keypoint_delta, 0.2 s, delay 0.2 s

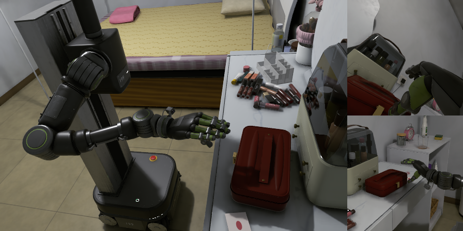R 48 462 492, 79 53 -30, 43 -83 -35, 83, tips 16 -1 113, 25 100 110, 7 102 114, -11 102 110, -29 98 91. Camera 586, -9 61 79, 99 14 0

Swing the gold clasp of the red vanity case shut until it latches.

R478477509t499499500r500500500
